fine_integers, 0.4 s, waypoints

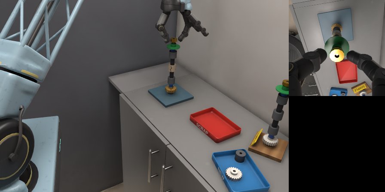R 620 602 1081, 0 1 -100, 99 11 1, 36, tips 0 -31 176, 30 122 159, 0 29 178, -30 125 157. Camera 276 -498 1514, 17 83 -53, 98 -20 1
62025,60245,108128,-20940,-23389,-147,3641,0,-3095,17592,3034,12246,15905,0,2877,17786,-3034,12455,15709

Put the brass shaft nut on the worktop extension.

61969,60324,108129,-27876,-14491,-137,3639,0,-3172,17546,3034,12542,15618,0,2904,17760,-3034,12446,15718
